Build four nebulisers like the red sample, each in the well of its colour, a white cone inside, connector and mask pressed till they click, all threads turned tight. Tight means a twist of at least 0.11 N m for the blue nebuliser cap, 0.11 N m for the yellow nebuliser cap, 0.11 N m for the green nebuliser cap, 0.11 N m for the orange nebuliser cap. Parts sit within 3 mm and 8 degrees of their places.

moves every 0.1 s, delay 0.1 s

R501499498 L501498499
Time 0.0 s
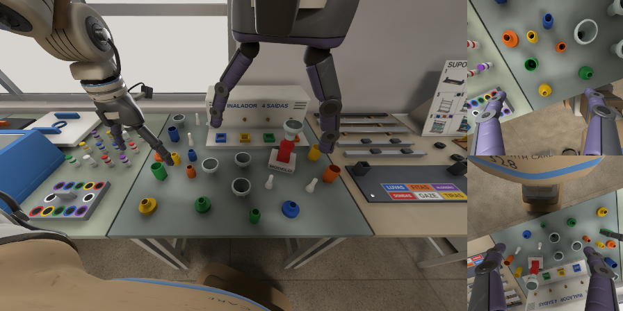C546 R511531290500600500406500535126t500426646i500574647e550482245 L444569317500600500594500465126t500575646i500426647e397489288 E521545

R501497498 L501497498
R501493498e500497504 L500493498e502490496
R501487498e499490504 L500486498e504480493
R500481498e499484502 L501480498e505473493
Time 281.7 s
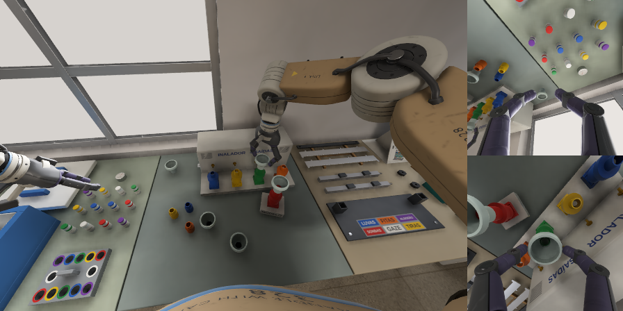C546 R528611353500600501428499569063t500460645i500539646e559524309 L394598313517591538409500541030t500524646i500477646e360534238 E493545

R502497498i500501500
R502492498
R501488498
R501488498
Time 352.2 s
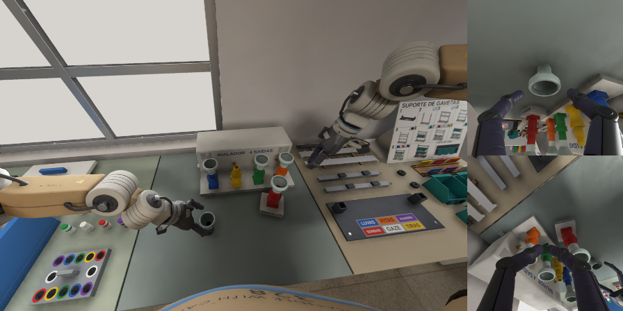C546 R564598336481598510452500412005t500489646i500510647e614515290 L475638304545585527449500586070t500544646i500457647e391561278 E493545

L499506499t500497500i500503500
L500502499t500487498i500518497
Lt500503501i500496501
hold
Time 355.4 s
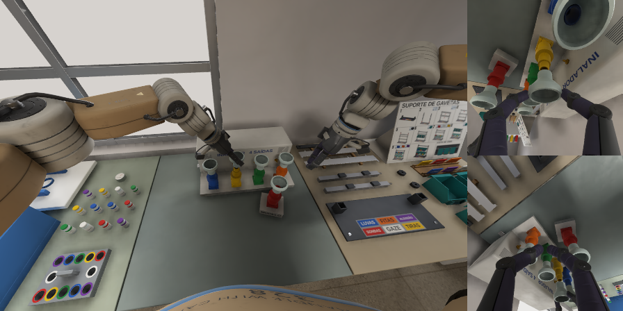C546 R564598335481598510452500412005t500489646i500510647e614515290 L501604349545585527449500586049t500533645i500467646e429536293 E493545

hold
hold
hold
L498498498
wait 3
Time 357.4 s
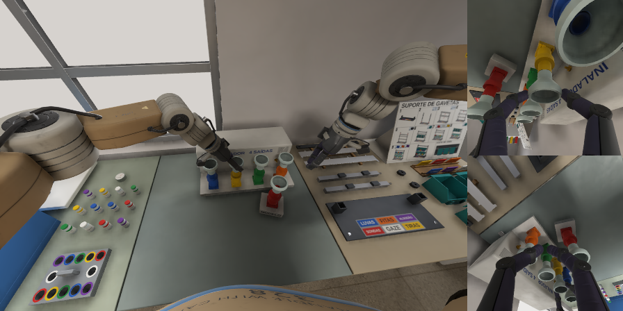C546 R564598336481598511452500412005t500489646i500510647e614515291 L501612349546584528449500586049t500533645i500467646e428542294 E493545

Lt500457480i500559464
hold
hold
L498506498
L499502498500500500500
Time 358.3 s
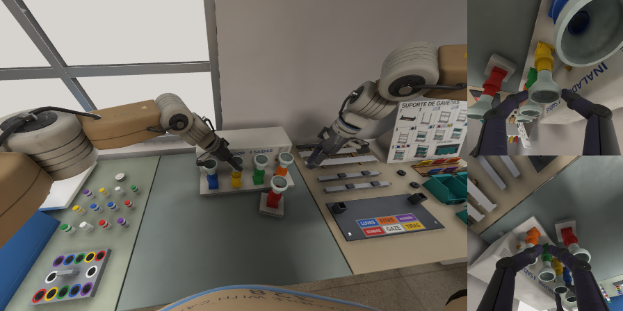C546 R564598336481598510452500412005t500489646i500510647e614515290 L501611348546584528449500586049t500533645i500467646e428541293 E493545

Lt500503500i500498500
Lt500505500i500496500
Lt500508501i500493500
Lt500507501
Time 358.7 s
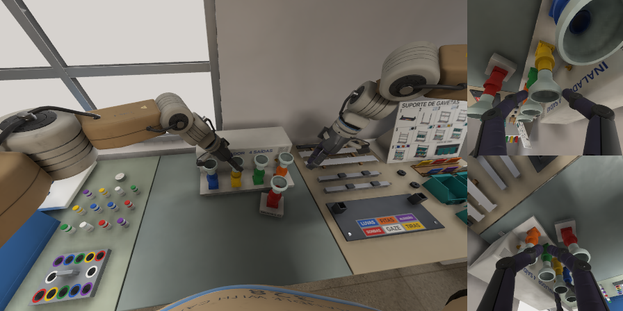C546 R564598335481598510452500412005t500489646i500510647e614515290 L501611348546584528449500586060t500539645i500462647e427541293 E493545

Lt500504501i500496500
L499498499i500499500
L499493499
L499487498
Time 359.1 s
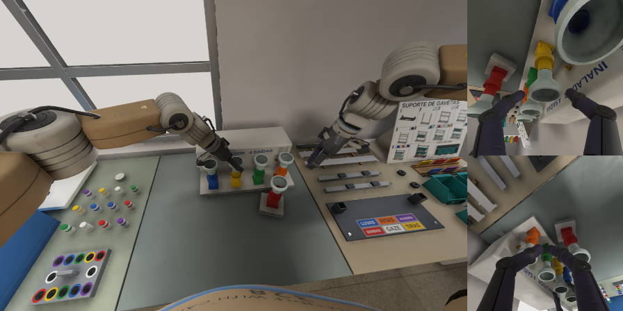C546 R564598335481598510452500412005t500489646i500510647e614515290 L501610348546584528449500586067t500543646i500458647e427541293 E493545

L501487499
L503490501
L502494501
hold
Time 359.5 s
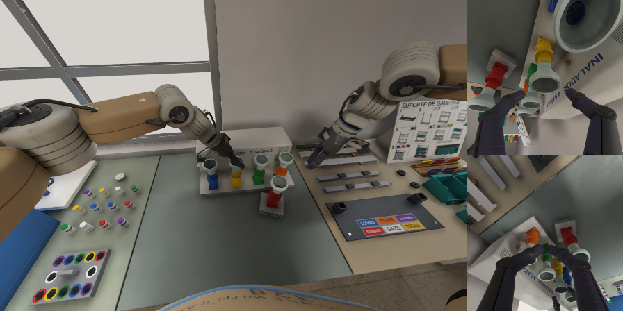C546 R564598335481598510452500412005t500489646i500510647e614515290 L502606349546584528449500586067t500543646i500458647e429538293 E493545

hold
L498499498t500495500i500505500
hold
Lt500495500i500505500
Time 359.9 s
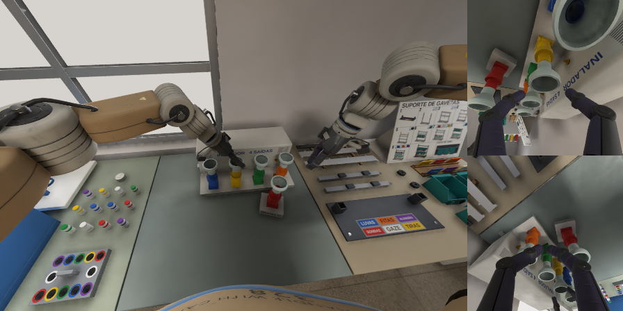C546 R564598335481598510452500412005t500489646i500510647e614515290 L502606349546584528449500586061t500539646i500461647e429538293 E493545

Lt500495500i500505500
Lt500495500i500505500
Lt500495500i500505500
Lt500495500i500505500
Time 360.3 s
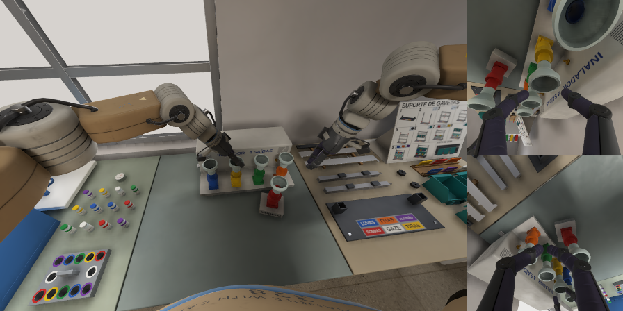C546 R564598335481598510452500412005t500489646i500510647e614515290 L502606349546584528449500586050t500534646i500467647e429538293 E493545

Lt500495500i500505500
Lt500495500i500505500
Lt500495500i500505500
Lt500494500i500505500
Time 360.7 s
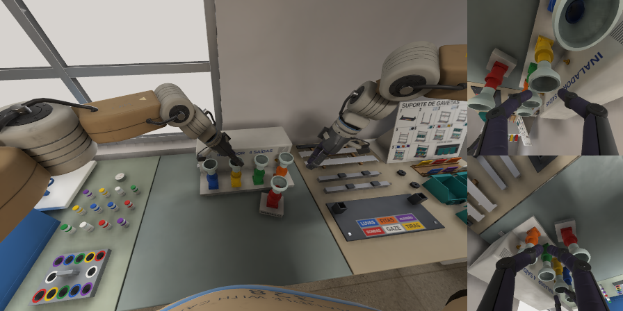C546 R564598335481598510452500412005t500489646i500510647e614515290 L502606349546584528449500586038t500527646i500472647e429538293 E493545

Lt500495500i500505500
Lt500495500i500505500
Lt500495500i500505500
Lt500495500i500505500
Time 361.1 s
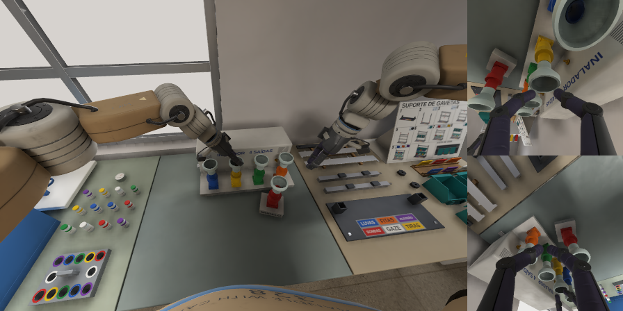C546 R564598335481598510452500412005t500489646i500510647e614515290 L502606349546584528449500586026t500521646i500478647e429538293 E493545

Lt500495500i500505500
Lt500495500i500505500
Lt500495500i500505500
Lt500495500i500505500
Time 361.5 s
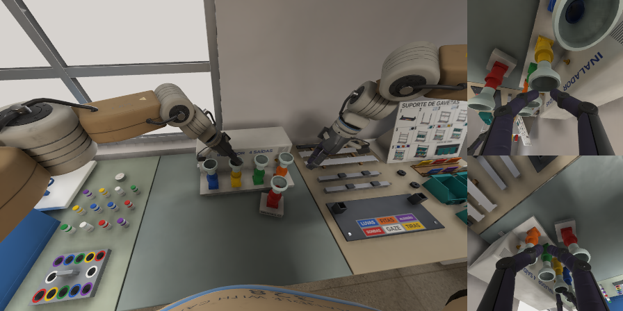C546 R564598335481598510452500412005t500489646i500510647e614515290 L502606349546584528449500586014t500515646i500484647e429538293 E493545

Lt500496500i500505500
Lt500499500i500503500
Lt500492497i500511496
L499499498t500499500i500501500
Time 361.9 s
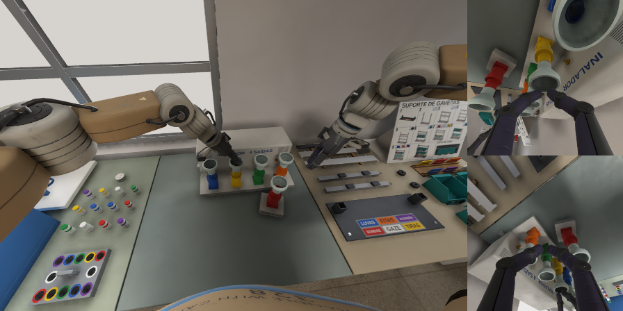C546 R564598335481598510452500412005t500489646i500510647e614515290 L502606349546584528449500586004t500510646i500489646e429538293 E493545

L499501498t500493497i500510496
L499504498t500503501i500498501
L499506498i500498501
L499507498
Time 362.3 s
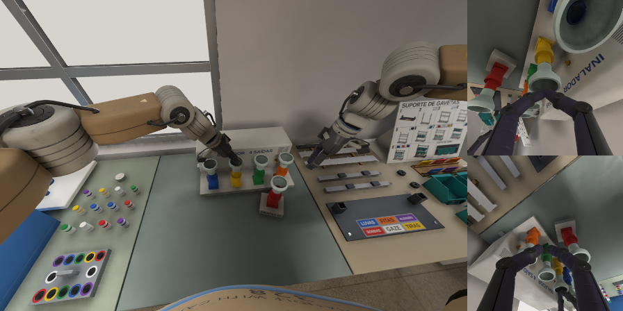C546 R564598335481598510452500412005t500489646i500510647e614515290 L502609349546584528449500586001t500509645i500492645e429539293 E493545

L499508499
L499508499
L499507498
L499508497i500499501
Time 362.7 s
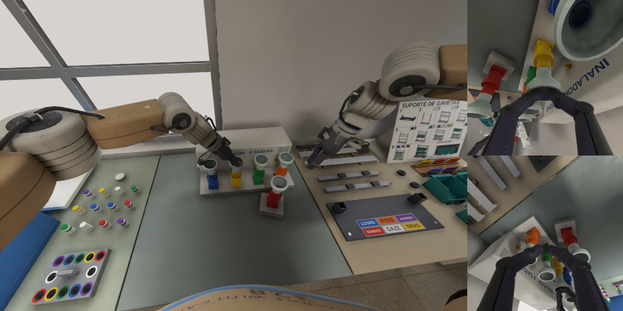C546 R564598335481598510452500412005t500489646i500510647e614515290 L502612349547584528449500586001t500509645i500492646e429542293 E493545

L498511498
L497514498t500502501i500497502
L497514499i500496502
Lt500504502i500495502
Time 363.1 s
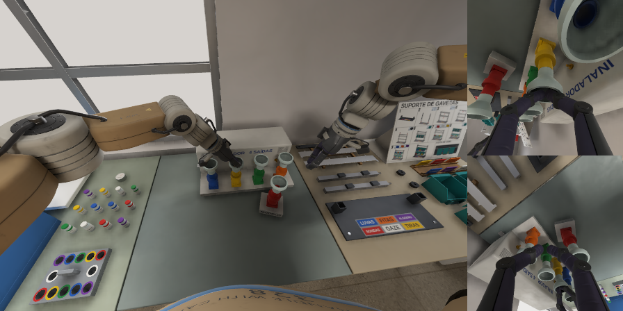C546 R564598336481598511452500412005t500489646i500510647e613515292 L502612350548583528449500586000t500508645i500493645e429543294 E493545

Lt500505502
Li500494503
L496511499t500506502
L496505499i500493503
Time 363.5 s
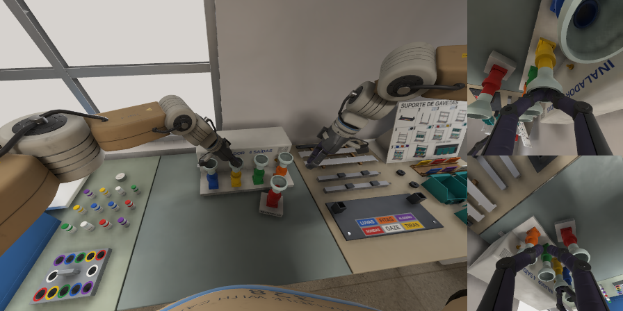C546 R564598336481598510452500412005t500489646i500510647e613515292 L502612350548584527449501586000t500508645i500493645e430543294 E493545

L497497499t500507503
L498491499t500507503i500493503
L498485497i500493503
L492478494t500504501e490484501
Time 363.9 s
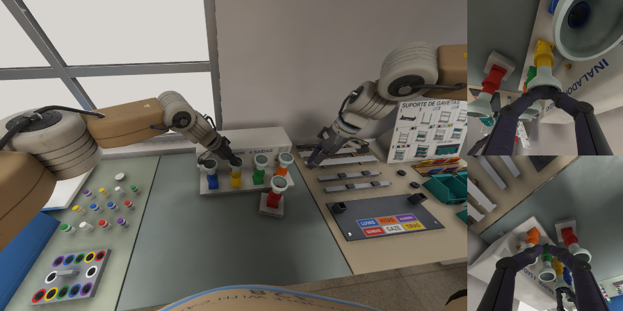C546 R564598335481598510452500412005t500489646i500510647e614515290 L501609349546584527449500586011t500514648i500487648e429540293 E493545

L484475491t500498499i500502499
L472480487500500501500t500496498i500504498
L463489483499500502500t500501498i500499498
L456493481498500502500t500515499i500485499
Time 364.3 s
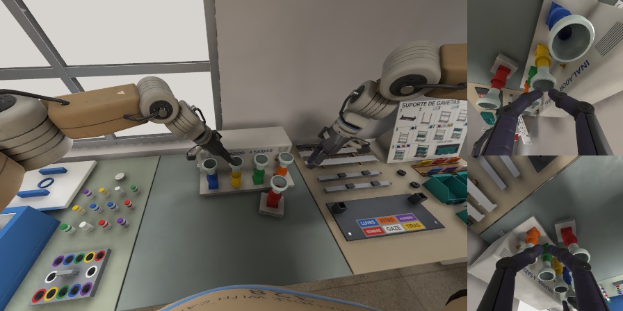C546 R564598335481598510452500412005t500489646i500510647e614515290 L491601344545585528448499586008t500513646i500488647e416534291 E493545

L454496480498500502500t500516500
L453496479498501502500
L454497479498501502500i500494500
L454497480498500502500
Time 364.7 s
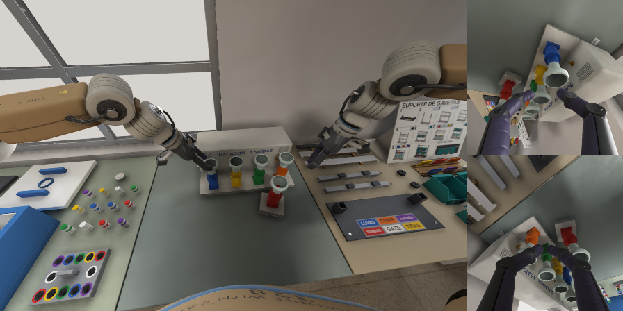C546 R564598335481598510452500412005t500489646i500510647e614515290 L471600336543587526449500586038t500528646i500473647e398533285 E493545

L453497480498500503500
L454496480
L453496480498500502500e470495476
L454497480498500502500e471494474
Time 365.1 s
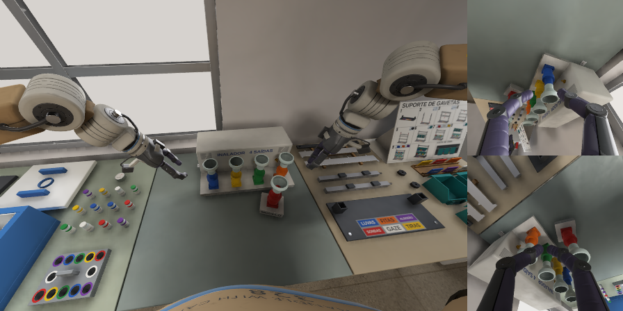C546 R564598335481598510452500412005t500489646i500510647e614515290 L451599328540588525448499586040t500528646i500472647e383532275 E493545

L455497480498501502500
L457497481498501502500
L461497483498500502500
L471497487499500502500
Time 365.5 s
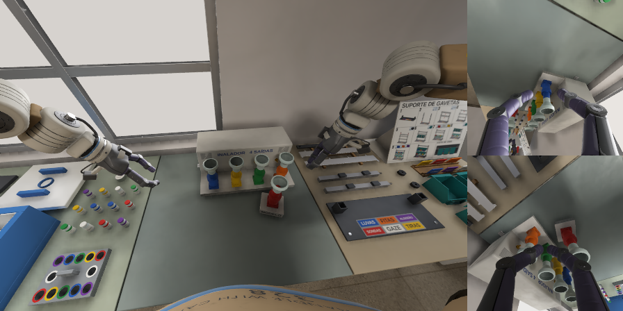C546 R564598336481598510452500412005t500489646i500510647e614515290 L433598320538590522449500586040t500528646i500472647e372531262 E493545

L482498492
L492498496499500501500
L498499498
hold
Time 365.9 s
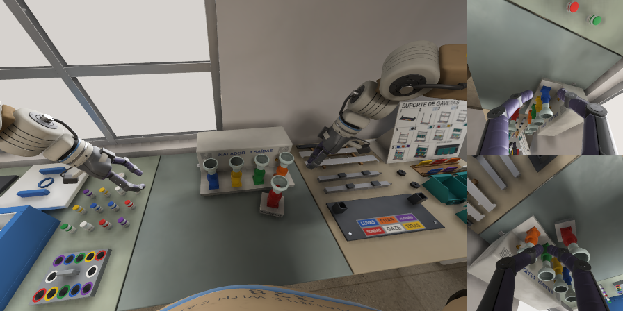C546 R564598336481598510452500412005t500489646i500510647e614515291 L428598318537591521449500586040t500528646i500472647e370531259 E493545

hold
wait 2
L501498499
L502498500
hold
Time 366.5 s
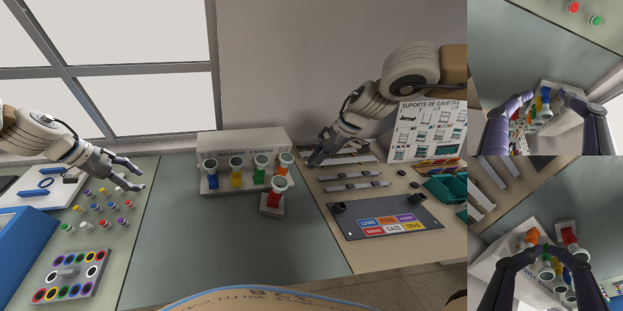C546 R564598336481598510452500412005t500489646i500510647e614515290 L428598318537591521449500586040t500528646i500472647e370531260 E493545

hold
hold
R502498494t500488500i500512500
R505497487t500482500i500518500
R509496477i500516500
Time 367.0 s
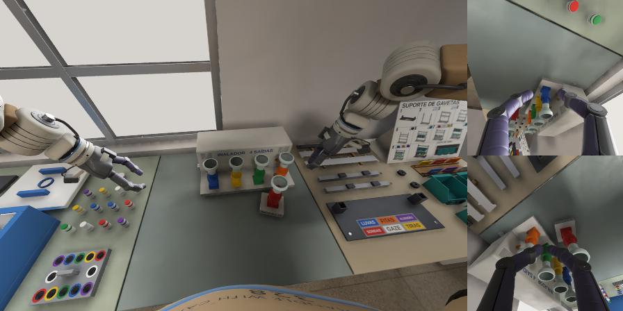C546 R565597334481598510452500412016t500483646i500515647e616515289 L428598318537591521449500586040t500528646i500472647e370531260 E493545

R512495469t500492500
R513495465
R512495466
R509496474
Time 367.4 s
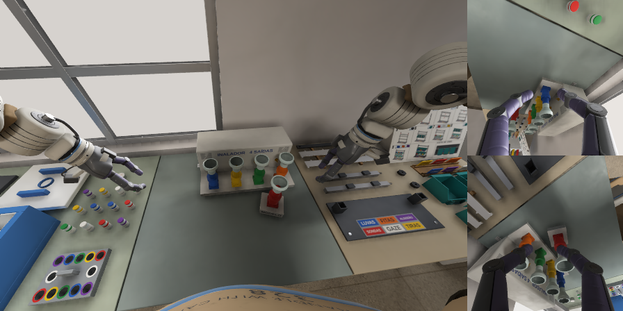C546 R570596321481598511452501412040t500471646i500528647e626518280 L428598318537591521449500586040t500528646i500472647e370531260 E493545

R506497484
R503498492
hold
hold
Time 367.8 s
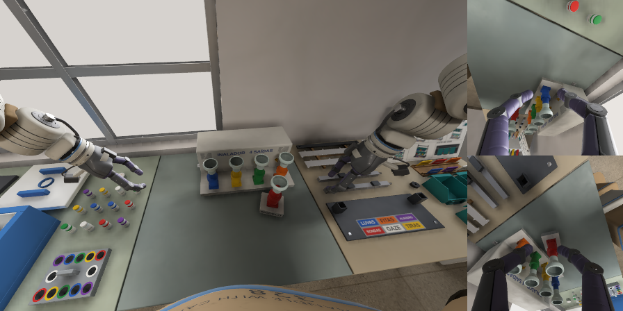C546 R572595316481598511452500412040t500471646i500528647e628519277 L428598318537591521449500586040t500528646i500472647e370531260 E493545

L500499498
hold
hold
hold
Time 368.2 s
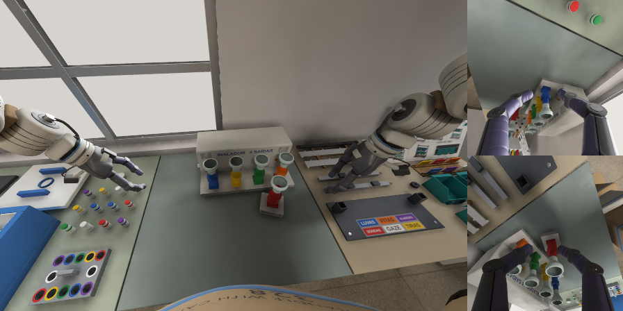C546 R572595316481598510452500412040t500471646i500528647e628519277 L428598318537591521449500586040t500528646i500472647e370531260 E493545

hold
hold
hold
hold
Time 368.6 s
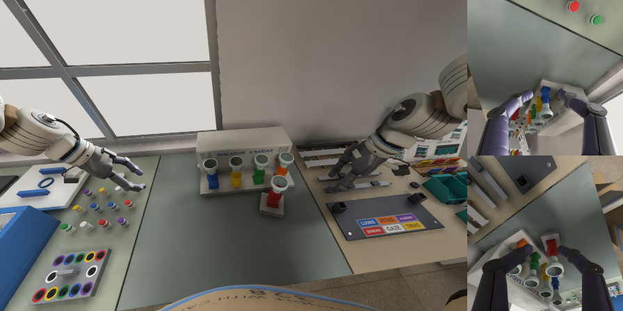C546 R572595316481598510452500412040t500471646i500528647e628519277 L428598318537591521449500586040t500528646i500472647e370531260 E493545

hold
hold
hold
hold
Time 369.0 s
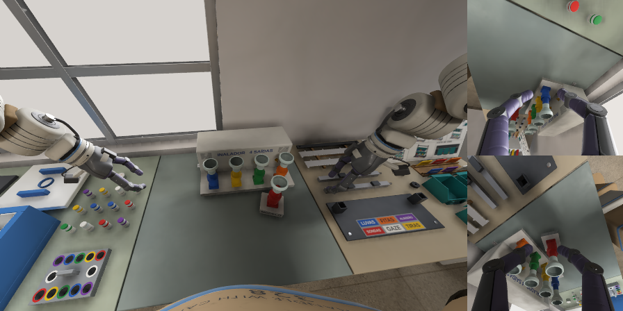C546 R572595316481598510452500412040t500471646i500528647e628519277 L428598318537591521449500586040t500528646i500472647e370531260 E493545

done
